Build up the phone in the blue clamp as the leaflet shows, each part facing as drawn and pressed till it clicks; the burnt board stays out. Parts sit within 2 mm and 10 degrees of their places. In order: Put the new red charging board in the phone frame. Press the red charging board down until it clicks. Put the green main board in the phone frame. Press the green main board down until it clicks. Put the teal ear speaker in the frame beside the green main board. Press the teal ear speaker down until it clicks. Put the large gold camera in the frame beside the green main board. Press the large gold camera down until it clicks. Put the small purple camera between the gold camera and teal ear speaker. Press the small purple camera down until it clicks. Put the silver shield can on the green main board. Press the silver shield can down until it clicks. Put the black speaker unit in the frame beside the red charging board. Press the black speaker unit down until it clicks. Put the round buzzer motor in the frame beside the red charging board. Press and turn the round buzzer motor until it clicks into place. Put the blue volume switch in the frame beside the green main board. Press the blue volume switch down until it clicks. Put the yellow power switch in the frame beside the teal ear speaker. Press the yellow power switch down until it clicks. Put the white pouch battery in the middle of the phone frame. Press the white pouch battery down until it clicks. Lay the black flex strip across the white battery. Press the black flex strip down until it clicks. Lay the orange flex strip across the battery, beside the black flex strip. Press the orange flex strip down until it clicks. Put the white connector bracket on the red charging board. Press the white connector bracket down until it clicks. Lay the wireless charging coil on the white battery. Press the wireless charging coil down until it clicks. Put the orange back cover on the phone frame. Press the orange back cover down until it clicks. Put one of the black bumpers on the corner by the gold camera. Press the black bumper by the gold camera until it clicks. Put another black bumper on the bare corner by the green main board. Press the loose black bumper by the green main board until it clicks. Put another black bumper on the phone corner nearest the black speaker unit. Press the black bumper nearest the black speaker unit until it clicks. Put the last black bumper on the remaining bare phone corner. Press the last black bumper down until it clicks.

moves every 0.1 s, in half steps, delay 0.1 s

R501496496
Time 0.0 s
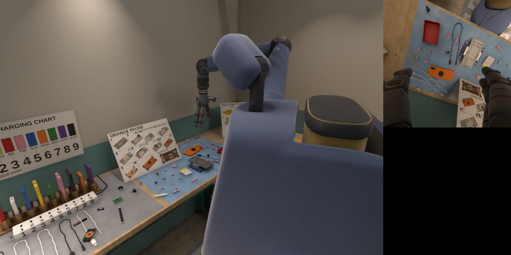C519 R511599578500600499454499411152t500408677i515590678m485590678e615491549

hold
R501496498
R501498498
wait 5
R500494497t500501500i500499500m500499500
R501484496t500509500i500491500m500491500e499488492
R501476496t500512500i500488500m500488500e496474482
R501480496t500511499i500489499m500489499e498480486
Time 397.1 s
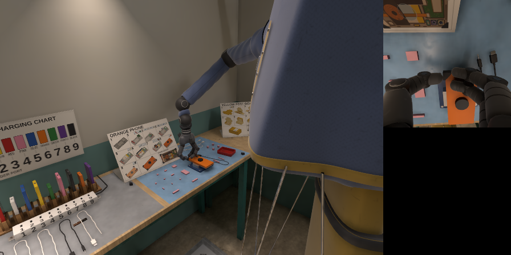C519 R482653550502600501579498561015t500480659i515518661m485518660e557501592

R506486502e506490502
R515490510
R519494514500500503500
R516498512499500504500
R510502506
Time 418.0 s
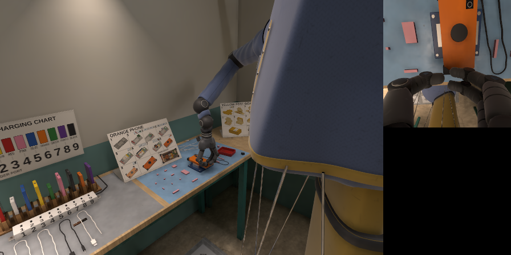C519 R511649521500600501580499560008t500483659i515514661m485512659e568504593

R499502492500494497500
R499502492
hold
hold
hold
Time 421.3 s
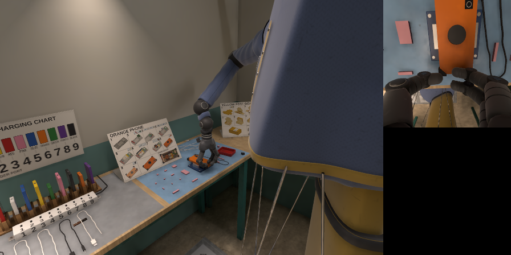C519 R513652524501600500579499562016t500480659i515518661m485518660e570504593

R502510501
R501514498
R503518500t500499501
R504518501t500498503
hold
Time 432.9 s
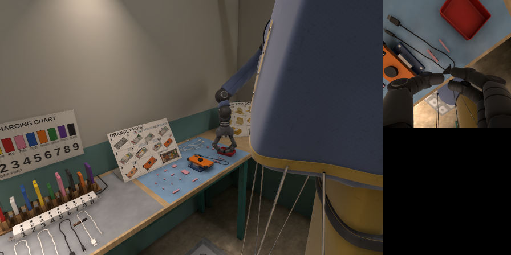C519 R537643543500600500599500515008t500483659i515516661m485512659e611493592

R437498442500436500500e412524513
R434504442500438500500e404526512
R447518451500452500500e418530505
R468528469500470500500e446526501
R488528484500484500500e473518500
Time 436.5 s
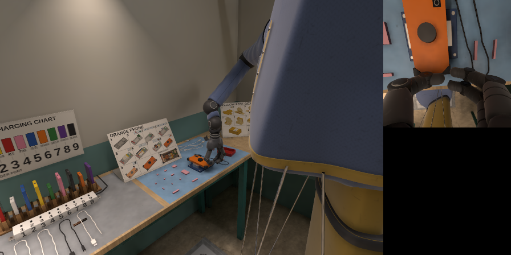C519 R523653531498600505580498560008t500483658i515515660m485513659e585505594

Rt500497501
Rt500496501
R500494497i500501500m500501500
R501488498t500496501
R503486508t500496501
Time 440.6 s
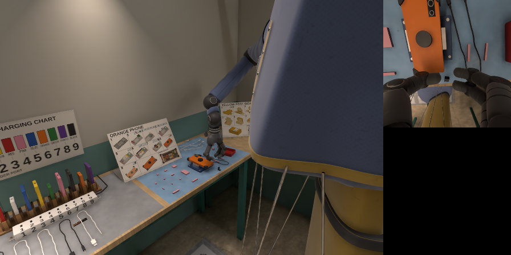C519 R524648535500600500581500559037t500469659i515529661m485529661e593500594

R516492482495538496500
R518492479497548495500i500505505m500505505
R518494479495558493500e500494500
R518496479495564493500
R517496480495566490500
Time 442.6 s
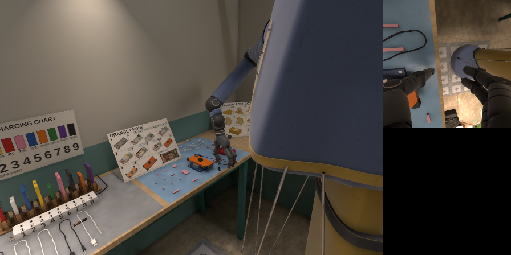C519 R537649521513598484559479422070t500453675i515546676m485546676e592502594

R503508497
R503512497
R503512497
hold
hold
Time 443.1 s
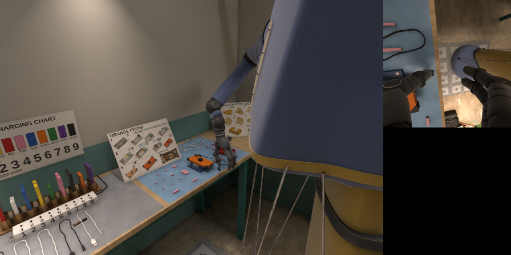C519 R538652521513598484559479422070t500453675i515546676m485546676e591503594

R500498497
hold
hold
hold
hold
R501500498
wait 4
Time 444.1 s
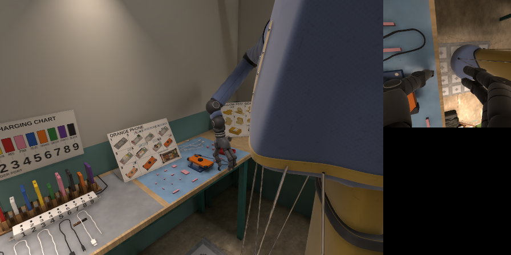C519 R538653521513598484559479422070t500453675i515546676m485546676e591503594

R500500497
hold
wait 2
R504500498
R506500500
R507500501
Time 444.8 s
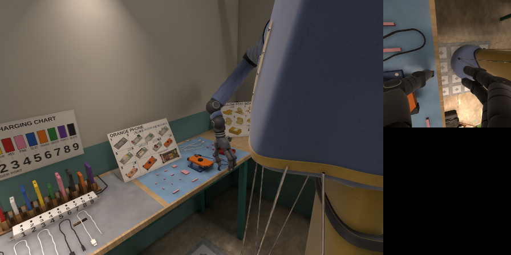C519 R538653521513598484559479422070t500454675i515546676m485546676e592503594

R507500501t500499501
R506500500
R504500501
R504500501
R506502500t500498500
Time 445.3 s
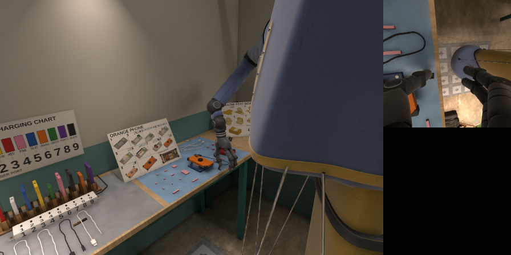C519 R539653522513598484559479422070t500454675i515546676m485546676e593503593

R506502500
R506502500
R504502501
R506502502
R507502501
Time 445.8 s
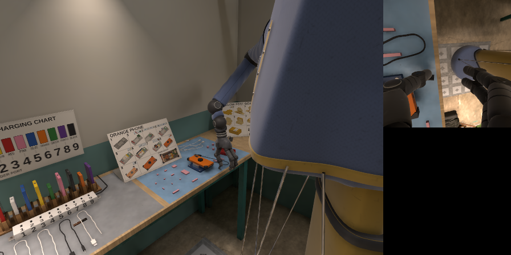C519 R540654523513598484559480422070t500453675i515546676m485546676e594503593

hold
R506500500
R507502501
R507502501
R507502501
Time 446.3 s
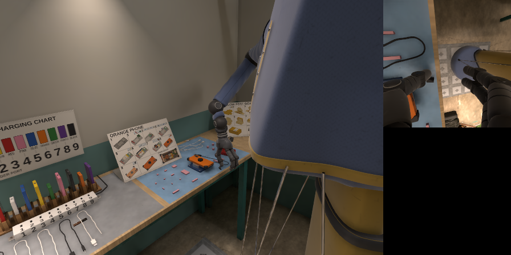C519 R541655524513598484559479422071t500452675i515546676m485546676e595503593

R507500504
R510498504
R512494505t500501500
R513490506
R509484505
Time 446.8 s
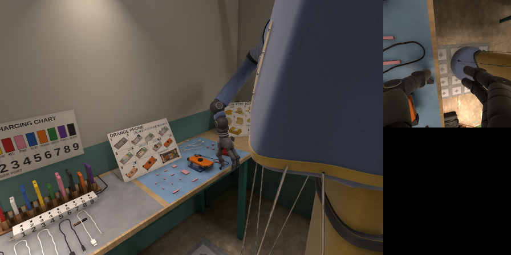C519 R544654526513598484559479422071t500452675i515546676m485546676e598501593

R506478502
R504468498
R503462497
R501472498
hold
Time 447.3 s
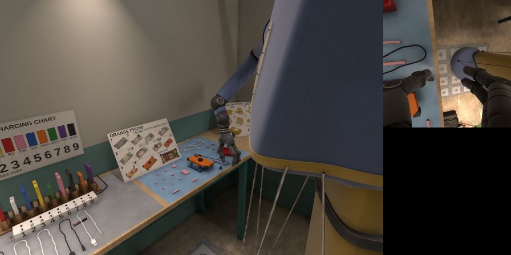C519 R544647526513598484559479422071t500453675i515546676m485546676e603498593

hold
R500498497
hold
hold
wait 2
R500494497t500506492i500491487m500491487
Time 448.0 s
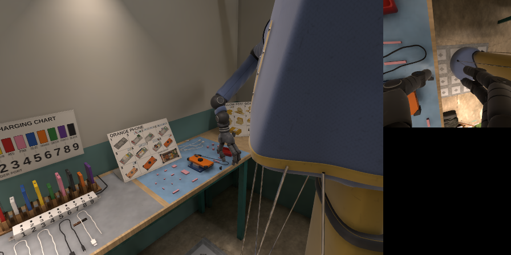C519 R544647526513598484559479422071t500453675i515546676m485546676e602498593

R500490497t500511486i500488484m500488484
R493488499499490502500t500511485i500489487m500489487
R489490501497478503500t500509490i500490494m500490494
R482492503499464504500i500490498m500490498
R479494503498454506500t500503499i500489500m500489500
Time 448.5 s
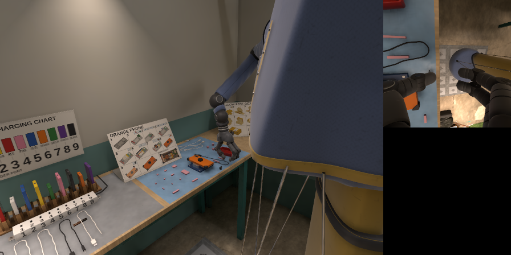C519 R542645527513598484570479432037t500468658i515528660m485528660e601498593

R476494503499446507500t500504500i500495500m500495500
R479496503501442508500t500505501i500496500m500496500e476502503
R480500501499440510500t500508501
R479502503499438510500t500505500
R483508501502438510500t500504500i500499500
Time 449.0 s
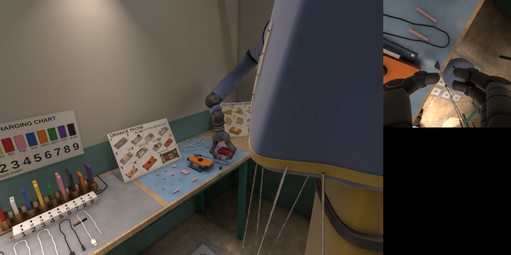C519 R536646528513599490596485477023t500476659i515521660m485521660e595500594

R484514500504440511500t500500499i500498500m500498500
R490518499504440514500t500501499i500498499m500498499
R496518499504440514500i500499500m500499500
R500520497505444512500t500502500i500501500m500501500
R500520497505450512500e507500498
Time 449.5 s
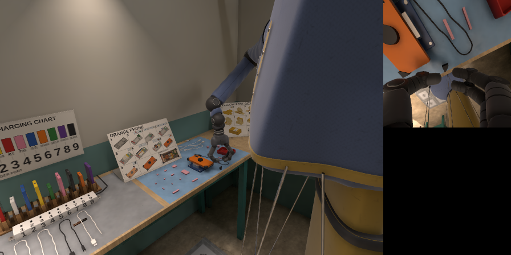C519 R533651529505600498595496530020t500477658i515519660m485519660e593502594

R503518497505460510500
R501514498503472508500
R503510497502484504500
R501506498
hold
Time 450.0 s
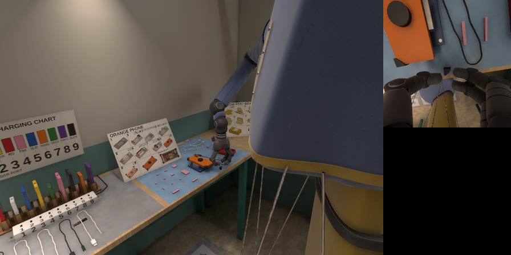C519 R533655529500600501586499551020t500478658i515520660m485520660e593503593

hold
hold
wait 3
R503500497
R503504497
R503508497
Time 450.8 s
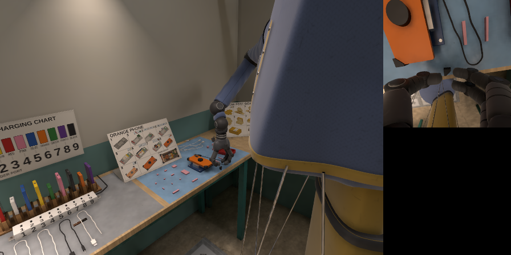C519 R533656529500600500586500551020t500478658i515520660m485520660e593503593

R501510496
R501510496
R501508498
R501508498
R500508497
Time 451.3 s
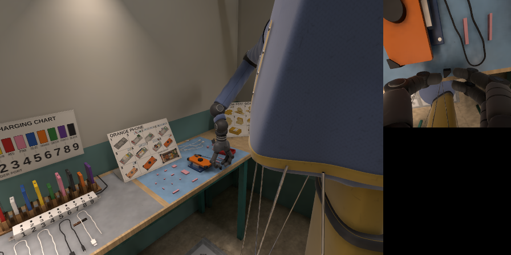C519 R533659529500600500586500551020t500478658i515520660m485520660e592505593

R500510497
R501506498
hold
hold
hold
Rt500505500i500495500m500495500
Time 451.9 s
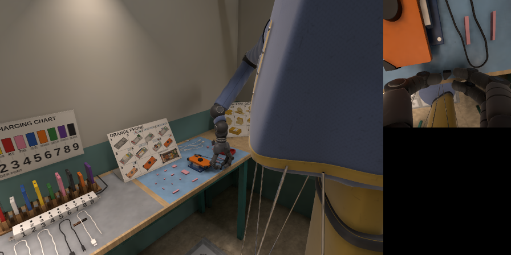C519 R533661529500600500586500551020t500478658i515520660m485520660e591506593

hold
Ri500495500m500495500
Rt500503500i500495500m500495500
Rt500498500i500499500m500500499
Rt500500499i500498498m500500499
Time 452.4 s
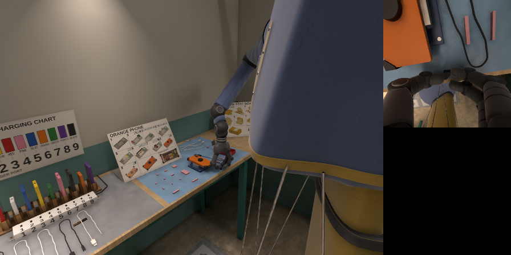C519 R533660529500600500586500551010t500483659i515516661m485514660e591506593

Ri500499498
Rt500502499i500498499m500498500
hold
Rm500499500
hold
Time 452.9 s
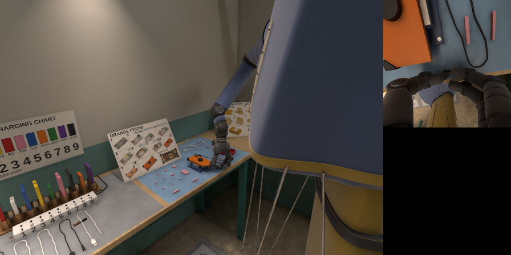C519 R533661529500600500586500551010t500482658i515516660m485513659e591506593

hold
R500494497
R500490497
R501484498
R503482497
R501480496
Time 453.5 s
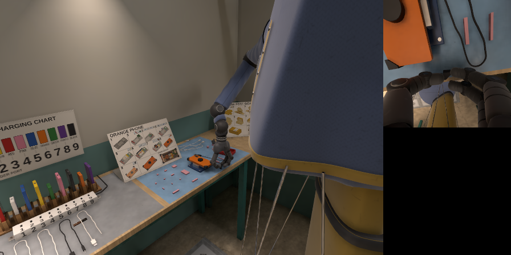C519 R533658529500600500586500551010t500482658i515516660m485513659e592505593

R500478497
R498478499
R501478498500504500500
R501478498500516500500
R501478498500534500500
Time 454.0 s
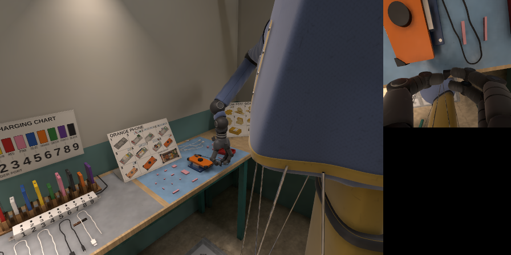C519 R533653529500600500588500547010t500482658i515516660m485513659e595502593

R501478496500550500500
R501478496500562500500
R500478497500572500500
R501478498500578500500e506486500
R501478498500580500500e508488499
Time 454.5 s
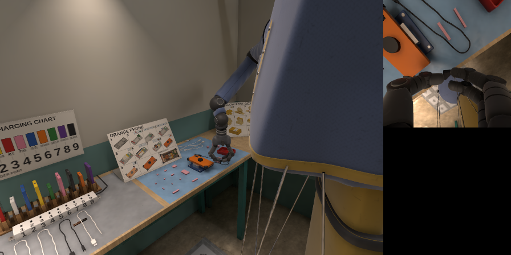C519 R533648529500600500600500491010t500482658i515516660m485513659e597500593

R496478499500580500500e507492498
R494482500498580499500
R487484502500580500500
R483490504501580498500
R483494504501580498500
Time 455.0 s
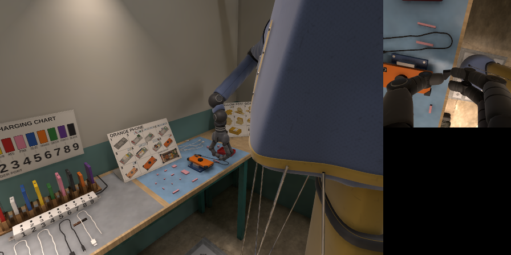C519 R531644530500600500569500427010t500482658i515516660m485513659e597499594

R482496505500580500500
R482496505500580500500
R482496505500580500500
R483496504500580500500e493496502
R485496505500580500500e492494501
